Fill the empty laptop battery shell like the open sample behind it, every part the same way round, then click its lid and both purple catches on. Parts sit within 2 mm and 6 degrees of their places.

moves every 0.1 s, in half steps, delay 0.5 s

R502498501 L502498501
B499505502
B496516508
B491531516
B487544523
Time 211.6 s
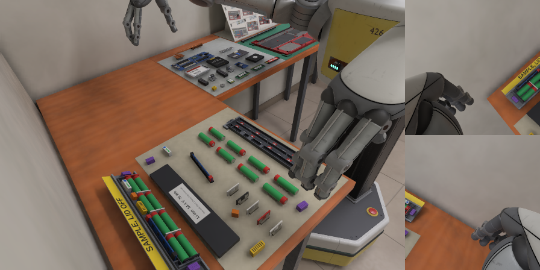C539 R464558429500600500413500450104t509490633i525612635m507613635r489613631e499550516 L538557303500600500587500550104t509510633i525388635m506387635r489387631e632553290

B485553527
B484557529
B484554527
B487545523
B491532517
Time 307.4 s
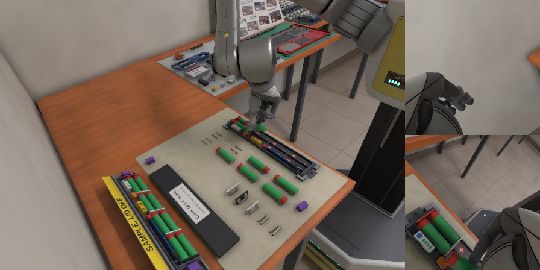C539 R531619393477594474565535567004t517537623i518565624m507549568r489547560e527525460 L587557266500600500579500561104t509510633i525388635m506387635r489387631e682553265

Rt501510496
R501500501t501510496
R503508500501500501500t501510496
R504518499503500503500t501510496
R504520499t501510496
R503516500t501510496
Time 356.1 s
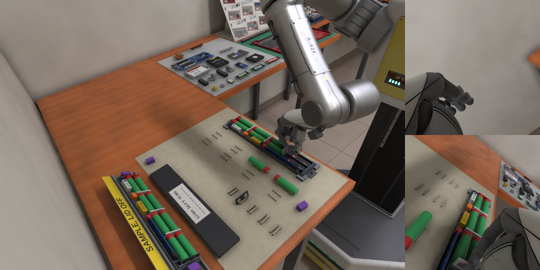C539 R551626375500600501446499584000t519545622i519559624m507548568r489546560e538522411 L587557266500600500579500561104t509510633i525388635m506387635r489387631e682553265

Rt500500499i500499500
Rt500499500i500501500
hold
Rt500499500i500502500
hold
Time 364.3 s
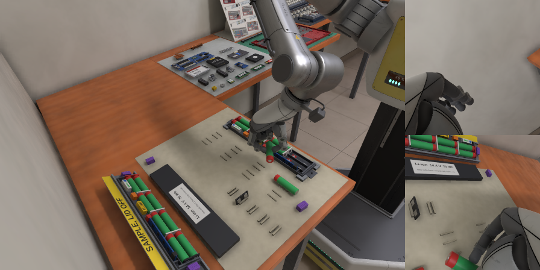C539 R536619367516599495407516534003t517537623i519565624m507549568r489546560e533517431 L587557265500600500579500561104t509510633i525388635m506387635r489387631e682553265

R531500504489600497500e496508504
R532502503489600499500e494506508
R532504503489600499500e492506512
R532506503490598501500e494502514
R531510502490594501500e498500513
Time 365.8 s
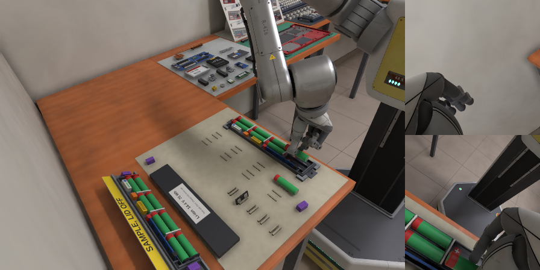C539 R553622366470593478578537551003t517537623i519565624m507549568r489546560e533519429 L587557265500600500579500561104t509510633i525388635m506387635r489387631e682553265

R501508501500504500500
R501518499500506500500
R501520499
R501516501
R501512504499500501500
R501510504
R498506504
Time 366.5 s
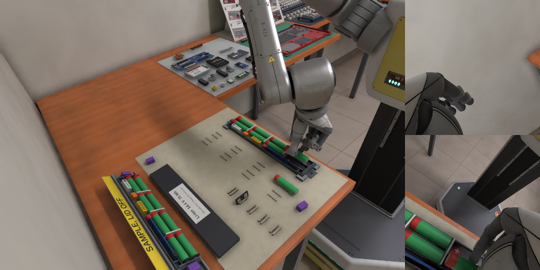C539 R554623366470593478578537550003t517537623i519565624m507549568r489546560e533519429 L587557266500600500579500561104t509510633i525388635m506387635r489387631e682553265

R498504504
hold
Rt501507497i501493497
Rt500503499i500498499
Rt500499500i500501500
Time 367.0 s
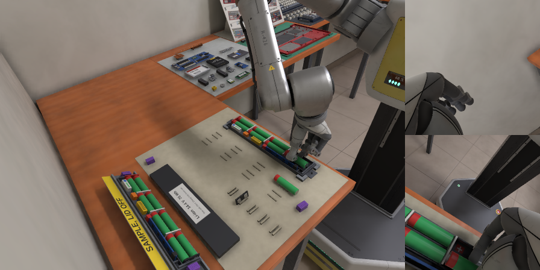C539 R554627365469593478579538549003t517537623i519565624m507549568r489546560e532522427 L587557265500600500579500561104t509510633i525388635m506387635r489387631e682553265

hold
Rt500498500i500501500m500500501r500500501
Rt499495500i499504500m500499505r500498504
Rt499495500i499504500m500498508r500497507
Rm500498508r500497507
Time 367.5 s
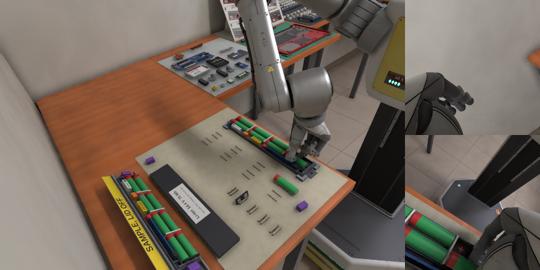C539 R553628366469593478579538549003t517537623i519565624m507549568r489546560e532522427 L587557265500600500579500561104t509510633i525388635m506387635r489387631e682553265

Rm500500506r500499506
Rm500500504r500500504
Rm500501503
hold
Rr500500501
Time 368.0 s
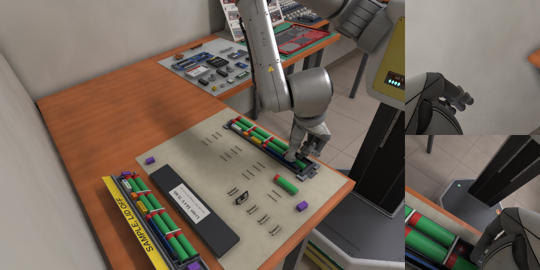C539 R553628366469593478579538549009t517533623i518569624m507547574r489544566e532522427 L587557265500600500579500561104t509510633i525388635m506387635r489387631e682553265

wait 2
R501486504
R500472506501500499500t500499499i500501499
R496458498503500497500t500498499i500502499
R491452484506500492500t500498500
R477458456515500481500
R462472432521498470500e496548430
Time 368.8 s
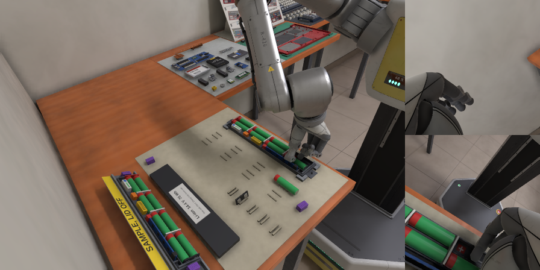C539 R553628366469593478579537549011t517532623i518570624m507547580r489543571e532522427 L587557265500600500579500561104t509510633i525388635m506387635r489387631e682553265

R457490423523496466500
R464504430521498470500
R474512451515498478500
R485510468509498486500
R494506487
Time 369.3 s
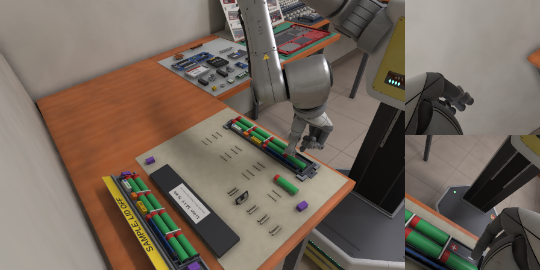C539 R551618362476596484581529551014t516530622i518572623m507547580r489543571e532521426 L588556266500600500579500561104t509510633i525388635m506387635r489387631e682553265

hold
R500500503
hold
R500502503
R500518506
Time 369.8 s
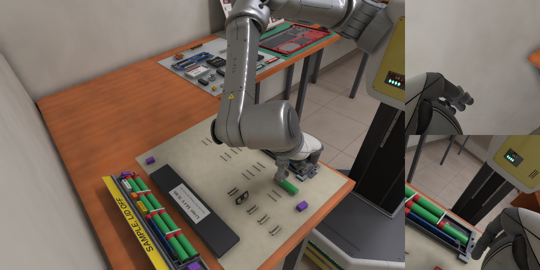C539 R544619347500600500583500555014t516530622i518572623m507547580r489543571e533537408 L587557265500600500579500561104t509510633i525388635m506387635r489387631e682553265

R498534507
R498542507
R498540507
R498530507
R498520507
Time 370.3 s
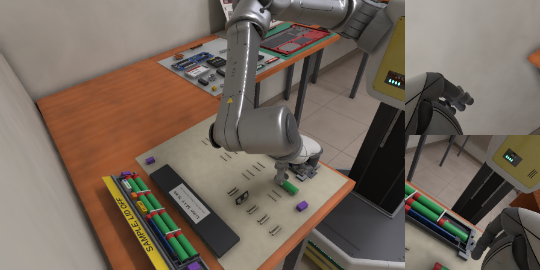C539 R544619346500600500583500555014t516530622i518572623m507547580r489543571e533538407 L587557265500600500579500561104t509510633i525388635m506387635r489387631e682553265

R498512504
R500506503
hold
hold
R501498504t501504500i500497501
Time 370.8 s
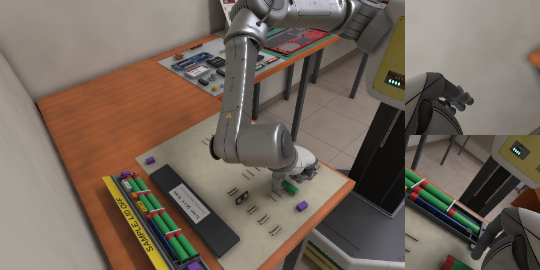C539 R543629347500600500583500555014t516530622i518572623m507547580r489543571e531543406 L587557265500600500579500561104t509510633i525388635m506387635r489387631e682553265

Rt501505500i500496501
Rt501506500i500495500
Rt501506500i501494500
Rt501505500i501494500
Rt500501500i501495500
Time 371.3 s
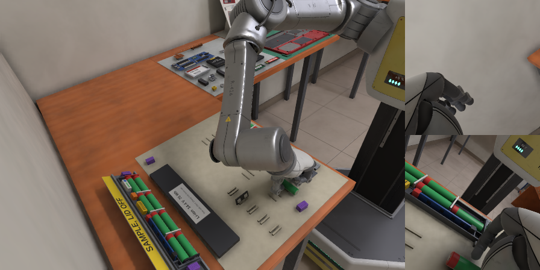C539 R543631348500600500583500555014t516530622i518572623m507547580r489543571e531545406 L587557265500600500579500561104t509510633i525388635m506387635r489387631e682553265

Rt500503499i500498499
Rt501506498i501495497m500500498r500500498
Rt501510496i501493495m500500496r500500497
Rt501510497i501492496r500500497
Rt501511496i501492496m500500497r500500497
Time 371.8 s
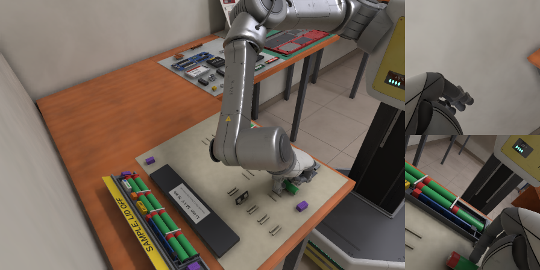C539 R543631348500600500583500555004t517536623i519566624m507547580r489543571e531544406 L587557265500600500579500561104t509510633i525388635m506387635r489387631e682553265

Rt501511497m500500497r500500497
Rt501510496m500500497r500500497
Rt501510496m500500497r500500497
Rt501510496m500500497r500501497
R500496503
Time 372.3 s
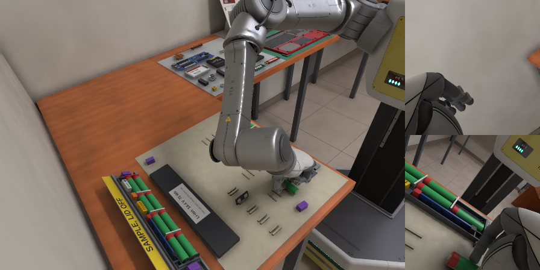C539 R543631348500600500583500555003t517537623i519565623m507547576r489544568e531544406 L587557265500600500579500561104t509510633i525388635m506387635r489387631e682553265

R501492504t501510496m500500497r500501497
R501486504
R501478504t501510496m500501497r500501498
R503470506
R508464512499500501500
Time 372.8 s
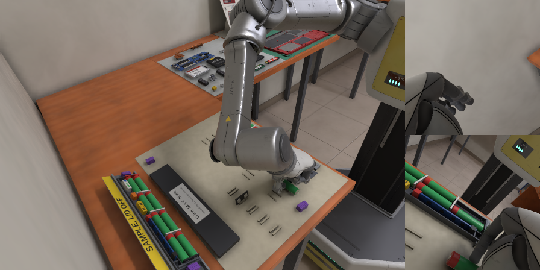C539 R543631348500600500583500555003t517537623i519565623m507548572r489544564e531544406 L587557265500600500579500561104t509510633i525388635m506387635r489387631e682553265

R518460526497500506500t501510496i501492497r500501499e503456524
R530456545491500511500
R543464566488500516500
R554478581485500519500
R556496579486500518500
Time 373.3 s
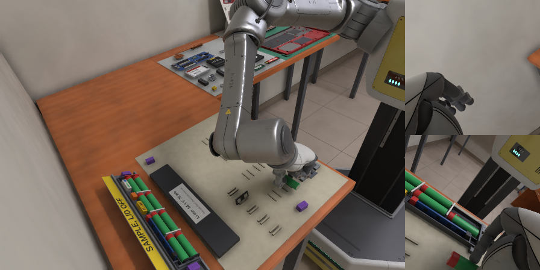C539 R543626348500600500583500556004t517537623i519565623m507548568r489545561e531542408 L587557265500600500579500561104t509510633i525388635m506387635r489387631e682553265

R545512565488500514500
R529522544493500507500
R514522522497500503500
R505516509
R501508504
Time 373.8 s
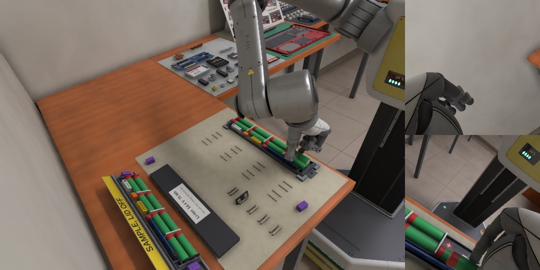C539 R553618362486599490582517555004t517537623i518565624m507549568r489546560e531526422 L587557266500600500579500561104t509510633i525388635m506387635r489387631e682553265

hold
hold
hold
R501508499503500503500
R502516496507498505500e510502467
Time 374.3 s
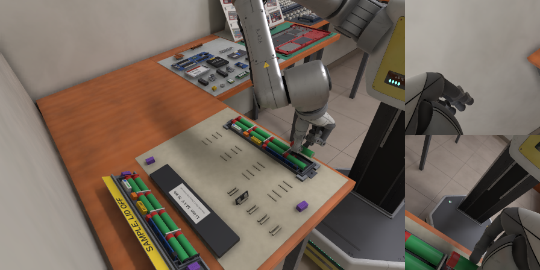C539 R558623369481597485581524554004t517537623i518565624m507549568r489546560e531523429 L587557265500600500579500561104t509510633i525388635m506387635r489387631e682553265

R500518497507498505500
R500516500503500503500
R501514504
R500510506
R500506506t501510496
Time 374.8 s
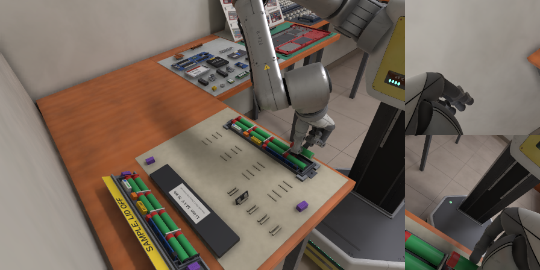C539 R558624369480597487580524554004t517537623i518565624m507549568r489546560e531523428 L587557266500600500579500561104t509510633i525388635m506387635r489387631e682553265

hold
R500500503
R500500503t500508497i501494497
Rt500503499i500498499
Rt500499500i500501500
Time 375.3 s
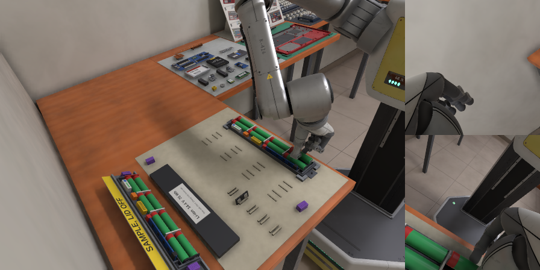C539 R558628369479597489580524555004t517537623i518565624m507549568r489546560e532524424 L587557266500600500579500561104t509510633i525388635m506387635r489387631e682553265

hold
Rt500498500i500502500m500500501r500500501
Rt499495500i499505500m500499506r500498505
Ri499504500m500498508r500497507
Rm500498508r500497507
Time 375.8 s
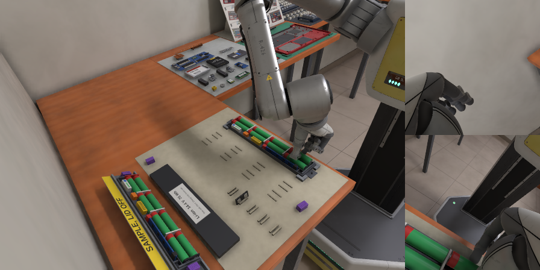C539 R557629369479597489580524555004t517537623i518565623m507549568r489546560e531525424 L587557265500600500579500561104t509510633i525388635m506387635r489387631e682553265

Rm500500506r500499506
Rm499500504r500500504
hold
Rm500500502r500500502
Rr500500501
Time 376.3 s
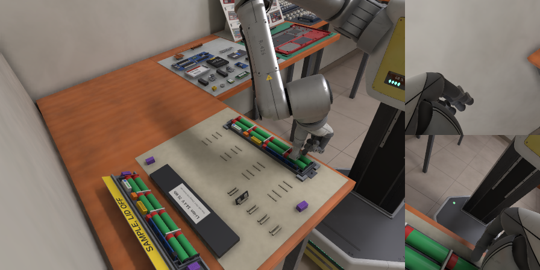C539 R557629369479597489580524555009t517533622i518570623m507547574r489544565e531525424 L587557265500600500579500561104t509510633i525388635m506387635r489387631e682553265

R500496503
R501486504
R498474504500498500500t500502500i500498500
R492462500500490497500t501504500i501495500
R479458489502478496500t500504499i500497499
R460462477505460493500t500501500i500499500
R442472463509442492500t500501500i500499500
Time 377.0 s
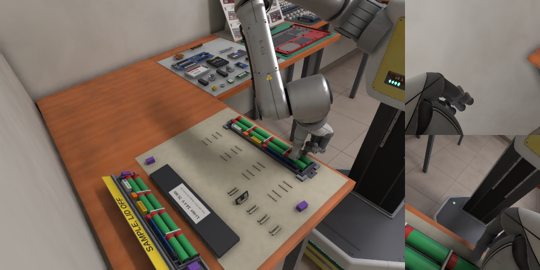C539 R557628369479597489580524555010t517532622i518570624m507547580r489543571e531524424 L587557265500600500579500561104t509510633i525388635m506387635r489387631e682553265

R429480451512426492500t500504499i500496499m500500499r500500499
R422486447513418494500t500501500i500499500m499500500r500500501e521526419
R421492445514416495500t500502500i500499500r500501500e528526412
R421498445517414498500t500498501r500500501
R422502444517414501500
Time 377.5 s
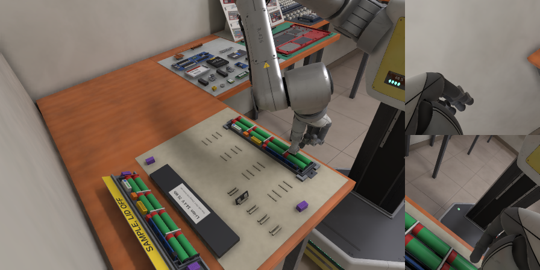C539 R555621368482598487574522564005t517535622i518567623m507547580r489543571e532523425 L587557266500600500579500561104t509510633i525388635m506387635r489387631e682553265

R423504445517416504500t500499500
R433506453512426505500
R447508462510440508500
R462506475507456507500
R475504485504470504500
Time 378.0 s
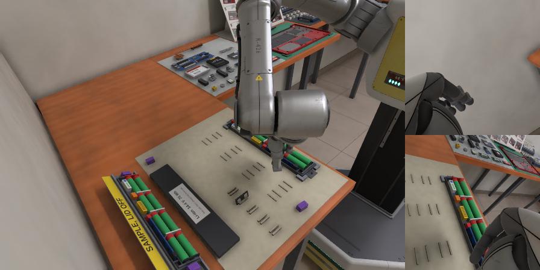C539 R534617353499600493510507599003t517537622i518566623m506547580r489544571e537529407 L587557265500600500579500561104t509510633i525388635m506387635r489387631e682553265

R488502492
R496502498500496503500
hold
hold
R498516504499498501500
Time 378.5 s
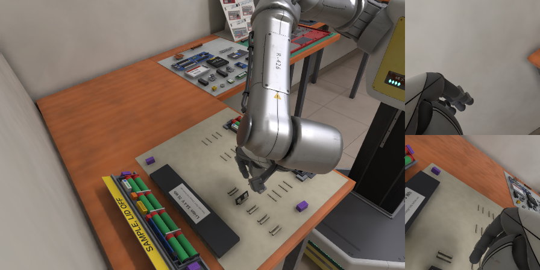C539 R518618342498600505453495588004t517536622i519565623m506547580r489543572e543534395 L587557265500600500579500561104t509510633i525388635m506387635r489387631e682553265

R494532505
R493542504
R491538502
R494530503
R497520503
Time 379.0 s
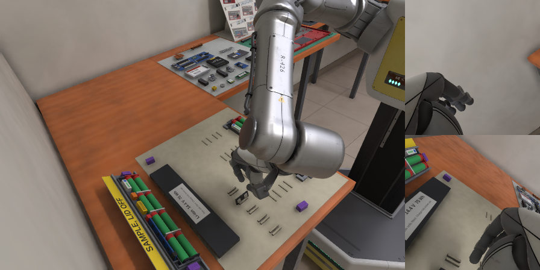C539 R517619341497600505448494585004t517536622i519565623m506547580r489543572e544534393 L587557265500600500579500561104t509510633i525388635m506387635r489387631e682553265

R500512503
R500506503
hold
hold
Rt500502500i500499500
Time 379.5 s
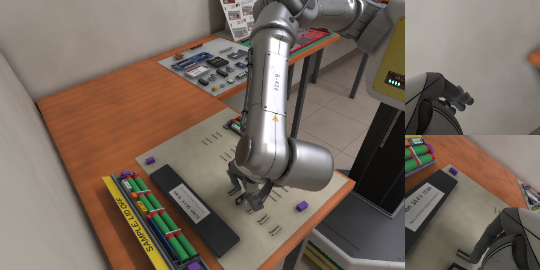C539 R515628341496600505447494585004t517536622i519565623m506547580r489543572e542540392 L587557265500600500579500561104t509510633i525388635m506387635r489387631e682553265

Rt501505500i501496500
hold
Rt501505500i500495500
Rt501505500i500495500
Rt501505500i500495500
Rt500499500i500495500
